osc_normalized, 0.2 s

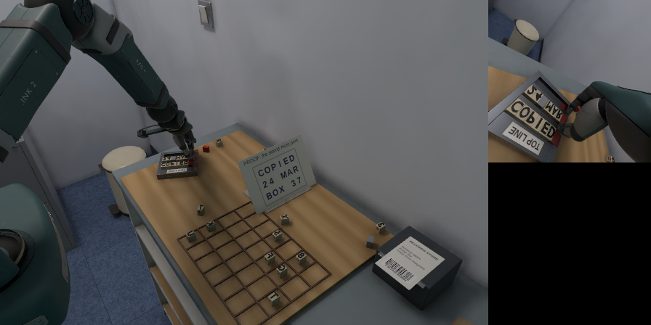R 551 380 51, 12 -16 -98, 60 80 -6, 10, tips 15 30 124, 15 66 125, 6 43 72. Base. Camera 207 -482 655, 43 69 -58, 82 -57 -6

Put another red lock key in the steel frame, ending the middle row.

[0.000, 0.000, 0.000, 0.000, 0.000, 0.000, 0.69, 0.000, 0.000, 0.000, 0.000, 0.000, 0.000, 0.000, 0.000, 0.000, 0.000, 0.000, 0.000]
